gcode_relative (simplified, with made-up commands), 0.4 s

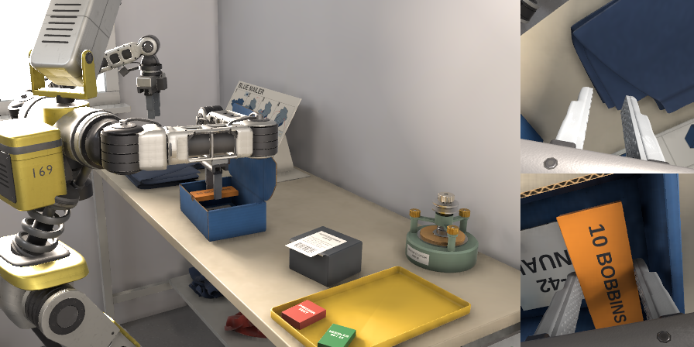R 419 -53 63, 0 0 -100, 33 94 -1, 49. L 462 281 226, 1 -1 -100, 86 52 0, 30. Base. Camera -563 -1255 612, 66 68 -31, 72 -70 0

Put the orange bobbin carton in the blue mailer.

T1 G91 G1 X0.2 Y0.1 Z-31.5 A0.0 B0.0 C0.0 S38.9
